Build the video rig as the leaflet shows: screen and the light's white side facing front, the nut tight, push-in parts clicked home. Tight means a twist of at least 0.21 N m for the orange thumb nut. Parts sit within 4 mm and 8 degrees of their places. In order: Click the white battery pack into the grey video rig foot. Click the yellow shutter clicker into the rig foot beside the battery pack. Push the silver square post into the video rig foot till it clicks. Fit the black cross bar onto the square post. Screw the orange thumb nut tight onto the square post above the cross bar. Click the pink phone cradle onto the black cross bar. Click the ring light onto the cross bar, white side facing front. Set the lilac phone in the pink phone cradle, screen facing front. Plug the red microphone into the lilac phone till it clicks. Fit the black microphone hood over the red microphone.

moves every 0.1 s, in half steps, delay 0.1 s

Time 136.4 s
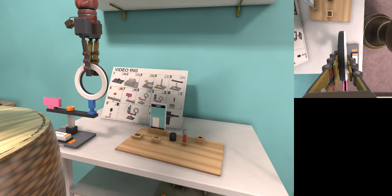C513 R447519433502600501468501405016e426384353

R501512496
R501512498
R501510498
R501510496
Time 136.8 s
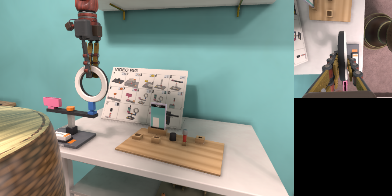C513 R447521433502600501468501405016e426385354

R501496498
R501496496
hold
hold
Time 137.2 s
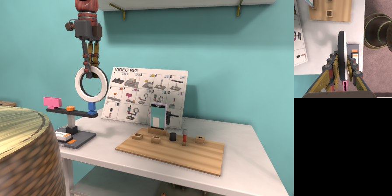C513 R447521433502600501468501405016e426385354

hold
hold
R501500496
R501504498
R501508498
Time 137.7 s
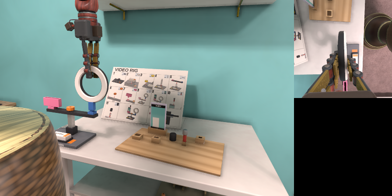C513 R447521433502600501468502405016e426385354

R501512496
R501514496
R501518496
R501520496
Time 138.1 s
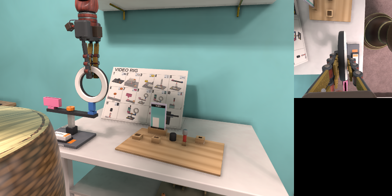C513 R447521433502600501468502405016e427385355

R499516496
hold
hold
R500508494
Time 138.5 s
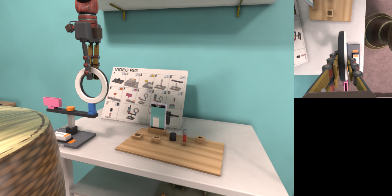C513 R447522433502600502468502405016e427385355

R500502494
R500494494
R500490494
hold
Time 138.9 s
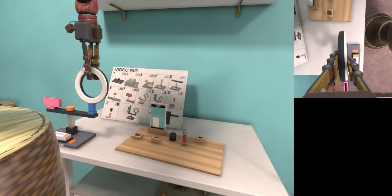C513 R447522433502600501468502405016e426385354

R501490496
hold
hold
R501496496
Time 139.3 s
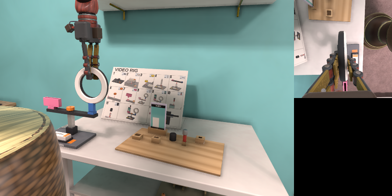C513 R447522433501600501468501405016e426385354

hold
hold
hold
hold
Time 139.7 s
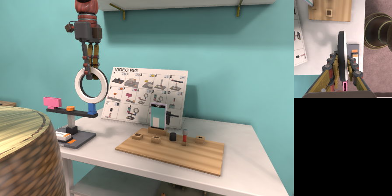C513 R447522433502600501468502405016e426385354

hold
hold
hold
R501496498500500500513
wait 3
R501498496
hold
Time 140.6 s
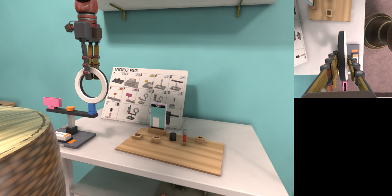C513 R447522433502600501468502405030e426385354

hold
R503476497
R503444497500500500495
R504422499
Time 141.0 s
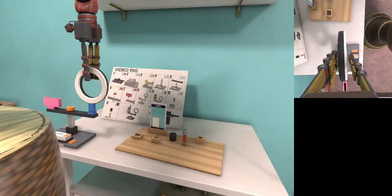C513 R447518433502600501468502405030e426384351

R505424497
R522444503
R545464512
R571486520
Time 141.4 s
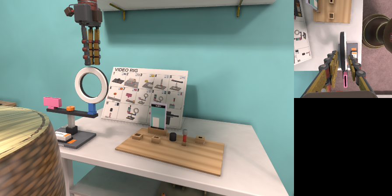C513 R451506434502600502468502405025e426382347

R591502524
R598520522497508501500
R593534516497516503500
R590546515497518501500
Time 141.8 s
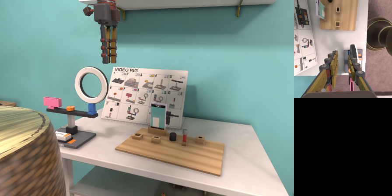C513 R469510439499600500464499407025e434385357

R589552517500512500500
R589558517
R589560517
R589564517
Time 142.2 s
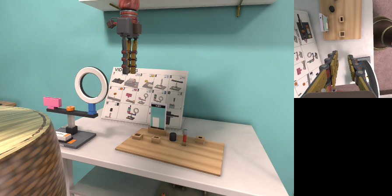C513 R485519443498600499459498409025e445393368

R586566518
R583568517
R581568517
R571562514
